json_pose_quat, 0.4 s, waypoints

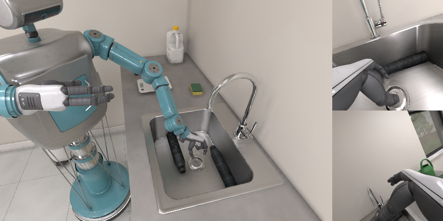R 452 -97 1357, 6 95 -31, 99 -2 15, 96, tips 15 -12 123, 21 106 124, 4 106 125. L 633 254 816, 32 -26 -91, -62 -79 0, 34, tips 15 -13 124, 15 -80 125, 7 -44 74. Camera 792 -307 1589, -41 64 -65, 85 53 -1
{"right": {"position": [0.452, -0.097, 1.357], "rotation": [0.368, -0.545, -0.596, -0.460], "gripper": 0.096, "thumb": [0.015, -0.012, 0.123], "index": [0.021, 0.106, 0.124], "middle": [0.004, 0.106, 0.125]}, "left": {"position": [0.633, 0.254, 0.816], "rotation": [0.070, 0.924, -0.319, 0.200], "gripper": 0.034, "thumb": [0.015, -0.013, 0.124], "index": [0.015, -0.080, 0.125], "middle": [0.007, -0.044, 0.074]}}

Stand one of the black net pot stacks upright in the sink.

{"left": {"position": [0.633, 0.253, 0.815], "gripper": 0.080, "thumb": [0.016, 0.009, 0.124], "index": [0.020, -0.104, 0.125], "middle": [0.004, -0.084, 0.124]}}
